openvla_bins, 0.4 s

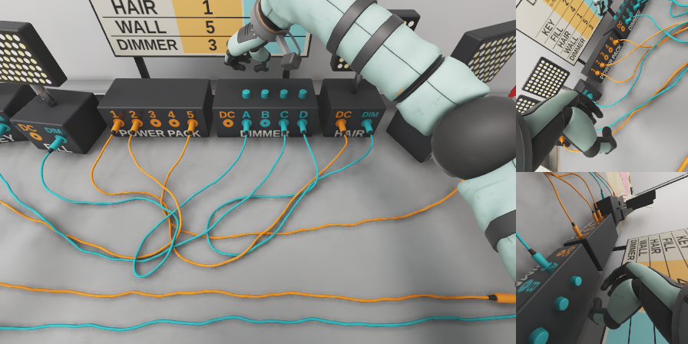R -15 -208 507, 17 20 97, -97 -13 19, 8, tips 15 25 91, 15 54 91, 5 36 62. L -411 59 359, -8 53 84, -28 80 -53, 11, tips 14 -23 91, 15 -56 91, 6 -37 62. Base. Head 0 34. Camera 1204, 0 -61 -79

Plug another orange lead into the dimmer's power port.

118 117 144 145 126 134 25 128 128 128 128 128 128 128 128 128 79 163 111 118 120 95 34 128 128 128 128 128 128 128 128 128 128 128 128 128 128
